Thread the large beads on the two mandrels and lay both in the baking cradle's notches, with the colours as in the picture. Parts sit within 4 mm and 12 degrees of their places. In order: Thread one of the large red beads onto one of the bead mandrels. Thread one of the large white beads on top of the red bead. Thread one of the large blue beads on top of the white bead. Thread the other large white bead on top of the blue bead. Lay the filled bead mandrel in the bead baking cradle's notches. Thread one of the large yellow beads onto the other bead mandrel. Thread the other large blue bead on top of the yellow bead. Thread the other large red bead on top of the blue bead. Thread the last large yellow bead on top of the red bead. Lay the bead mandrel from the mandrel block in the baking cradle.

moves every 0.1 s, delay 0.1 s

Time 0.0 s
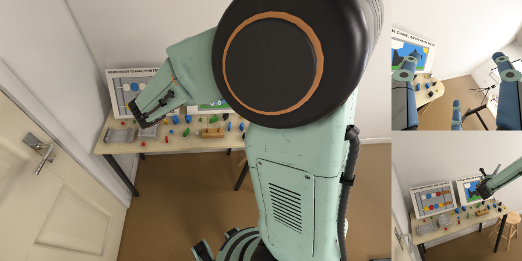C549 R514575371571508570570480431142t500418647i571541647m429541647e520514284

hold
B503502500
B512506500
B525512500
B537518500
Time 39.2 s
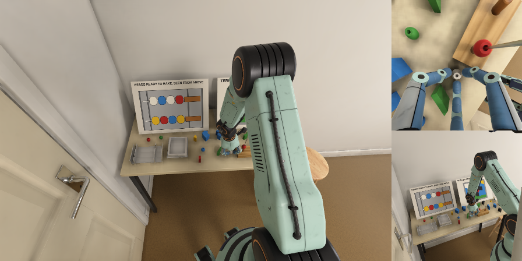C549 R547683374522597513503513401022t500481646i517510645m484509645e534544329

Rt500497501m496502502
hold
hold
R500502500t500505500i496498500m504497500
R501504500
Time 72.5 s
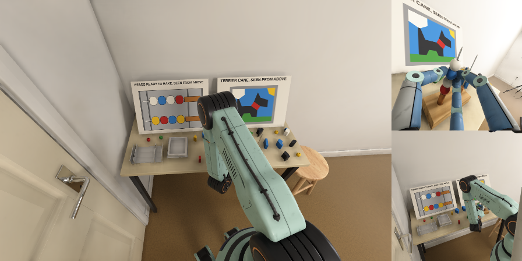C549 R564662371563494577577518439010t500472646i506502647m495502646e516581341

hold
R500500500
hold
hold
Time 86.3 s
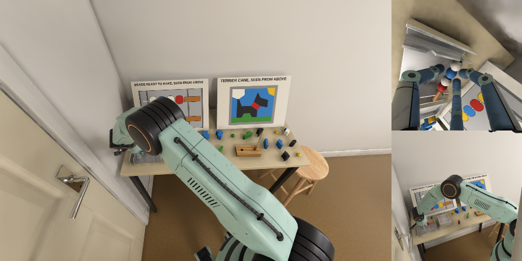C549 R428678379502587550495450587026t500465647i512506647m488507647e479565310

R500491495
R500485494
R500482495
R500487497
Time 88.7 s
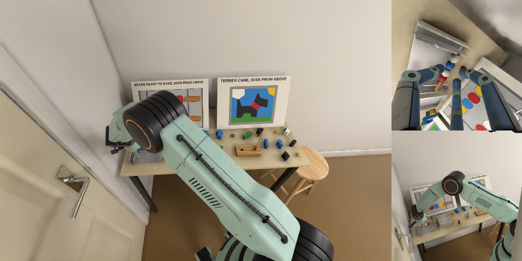C549 R428671377502587550495450587026t500465647i512506647m488507647e480560308

R502488497t500503500i516510500m484509500
R507476495500501500500t500501500i518511500m482510500
R523474498501503502500t500501500
R539478502501505504500
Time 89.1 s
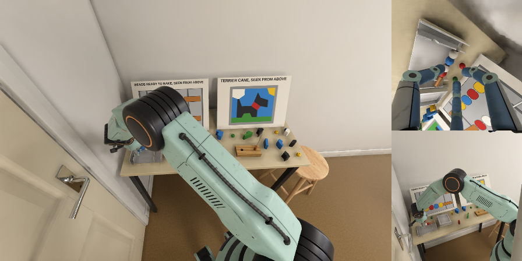C549 R430665375502586550497450586044t500466647i524514647m476514647e484552306

R548480505501507506500
R551481506501508507500
R551482506501508507500
R551482506501508507500
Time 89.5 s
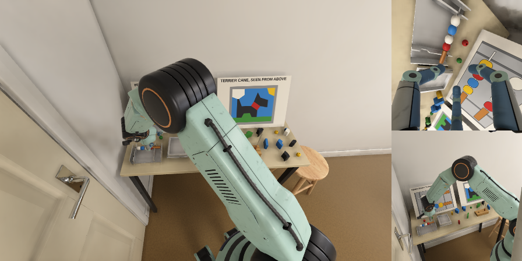C549 R451656377499585552510448585052t500466647i530517647m471517647e498537306

R552483507500509508500
R552485507500510508500
R552488507499511508500
R553491506499511508500
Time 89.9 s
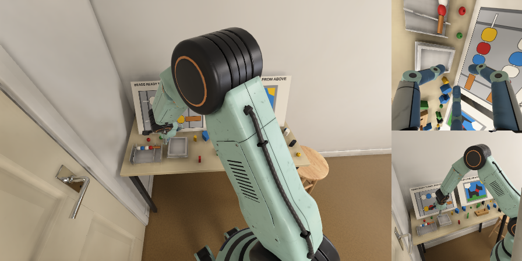C549 R474649380495585553528450582052t500466647i530517647m471517647e512527304

R554494507498512509500
R554497507498513509500
R554500507498513509500
R554501506497514508500
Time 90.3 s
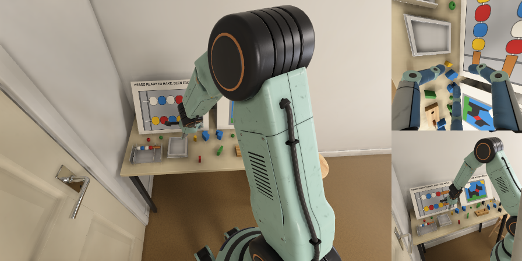C549 R497646383493586551549458576052t500466647i530517647m471517647e524523304

R554500507497514508500
R553500507497514509500
R554501507497515509500
R555501506497515509500
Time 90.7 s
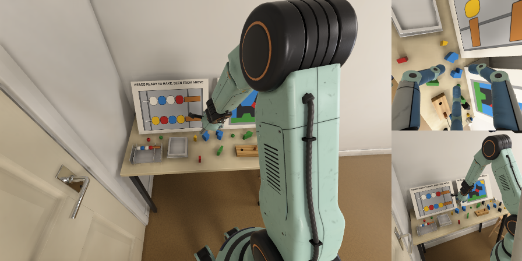C549 R521646386492587549569470565052t500466647i530517647m471517647e534521306

R554500506496515509500
R553500507496515508500
R553500507497515507500
R553500507497514507500
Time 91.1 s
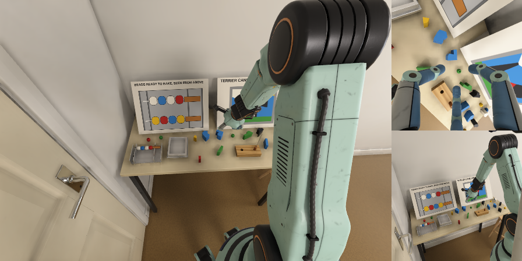C549 R545647389491589546586484549052t500466647i530517647m471517647e544522308

R554501507496514508500
R554502508496514507500
R554505508496513506500
R553509507495512506500
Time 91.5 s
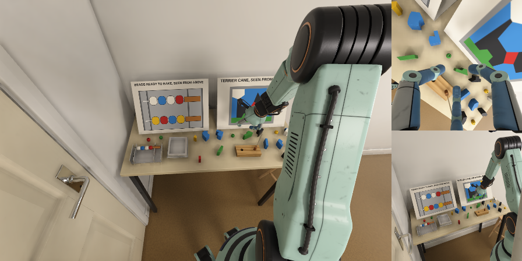C549 R568647392490590542595497530052t500466647i530517647m471517647e556526313

R552514507494511506500
R550517508494511505500
R549520508494511505500
R549522507494510504500
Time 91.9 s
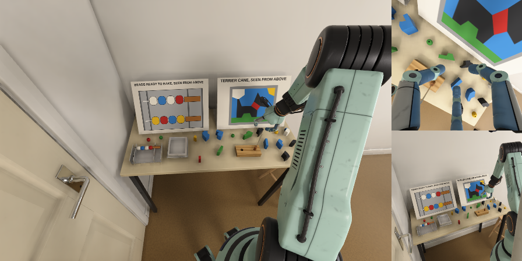C549 R591654395488593536599508514052t500466647i530517647m471517647e569536320

R548522507494509503500
R548522507494509502500
R545521507494508501500
R539518506495507500500
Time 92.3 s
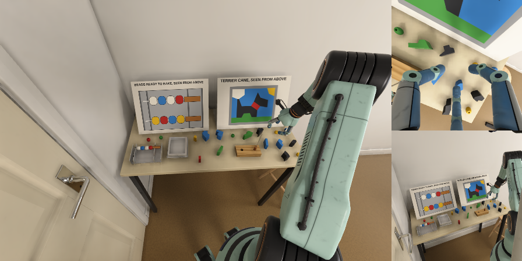C549 R612663398487595528599514499052t500466647i530517647m471517647e582551327

R530514504497506500500
R521510503498504499500
R511508502499502499500
R503507500
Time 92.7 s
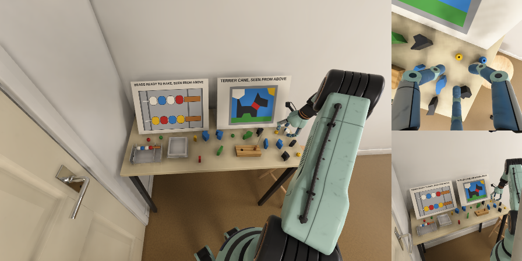C549 R624669400489597524599513491052t500466647i530517647m471517647e588559329

R500506500
R499503500
hold
R500500500
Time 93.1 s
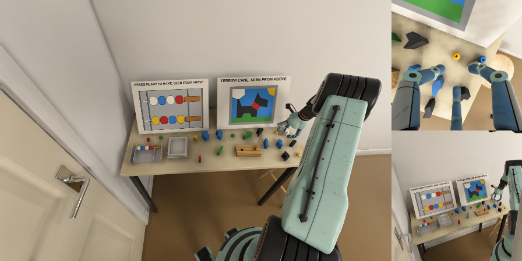C549 R625671399489597524599513490052t500466647i530517647m471517647e588560329

hold
hold
hold
R496503509500502500500t500505500i495497499m505498500
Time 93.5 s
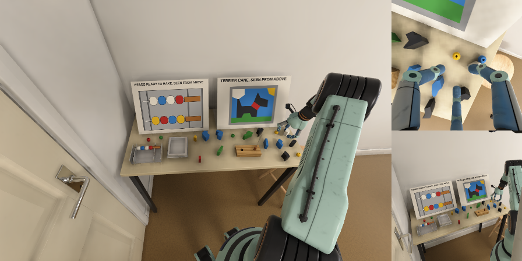C549 R625671399490597524599513490052t500466647i530517647m471517647e588560329

R492507518500503500500
R491514518500502500500t500505500i495497500
R493519513500501500500t500505500i496497500m504497500
R496519509t500504499i495497499m505497499
